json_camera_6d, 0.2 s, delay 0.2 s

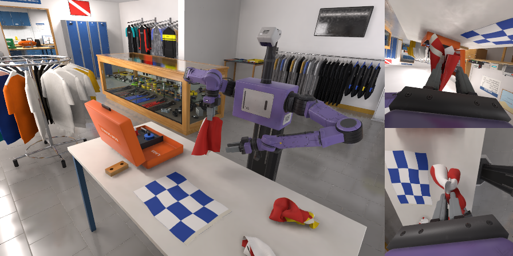R 99 -56 1160, -2 91 41, 58 -33 75, 10. L 199 109 1176, -89 16 43, -35 38 -86, 36. Base. Camera 776, 2 -91 -41
{"right": {"position": [0.099, -0.056, 1.160], "rotation": [-0.814, -0.253, 0.523, 0.581, -0.325, 0.746], "gripper": 0.010}, "left": {"position": [0.199, 0.109, 1.176], "rotation": [0.302, 0.911, 0.281, -0.348, 0.379, -0.857], "gripper": 0.036}, "base": [0.000, 0.000, 0.000]}

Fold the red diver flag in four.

{"right": {"position": [0.099, -0.056, 1.160], "rotation": [-0.814, -0.254, 0.523, 0.581, -0.325, 0.746], "gripper": 0.006}, "left": {"position": [0.187, 0.111, 1.183], "rotation": [0.302, 0.911, 0.281, -0.348, 0.379, -0.857], "gripper": 0.036}, "base": [0.000, 0.000, 0.000]}
